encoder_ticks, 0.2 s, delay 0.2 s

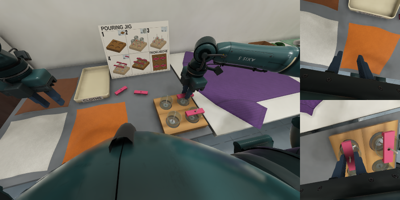R joints 91 63 -92 122 -90 89 -33, 382 -247 89, 0 1 -100, -100 -3 0, 22. L joints 108 67 -97 120 101 -95 53, 381 280 162, 0 0 -100, 0 -100 0, 39. Torso joints 305. Base. Head -12 52. Camera 103 -15 446, 61 -12 -78, -20 -98 0
3088,2759,1000,3430,1029,3058,1673,22,3275,2806,947,3408,3193,967,2651,39,305,0,0,2048,1917,2635

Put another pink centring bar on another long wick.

3080,2759,996,3430,1020,3051,1672,16,3274,2805,947,3407,3193,967,2651,39,305,0,0,2048,1919,2634
